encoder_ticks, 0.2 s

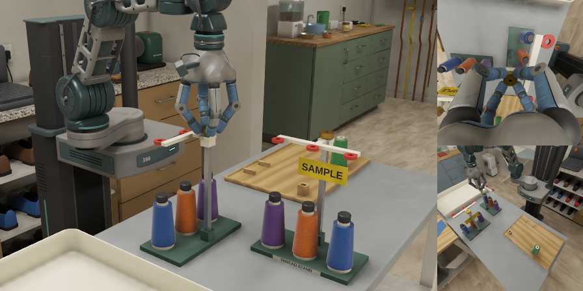R joints 73 -66 22 68 -13 90 -134, 521 -193 1086, 0 0 -100, -76 65 0, 24, tips 0 -21 156, 22 0 156, 0 22 157, -21 0 157. Torso joints 571. Base. Camera 1130 -1015 1398, -55 77 -33, 81 58 1
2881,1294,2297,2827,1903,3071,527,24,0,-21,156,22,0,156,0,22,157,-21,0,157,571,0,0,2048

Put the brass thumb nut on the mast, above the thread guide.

2878,1301,2296,2830,1903,3069,525,9,0,-11,152,5,-1,148,0,5,149,-3,-1,148,571,0,0,2048
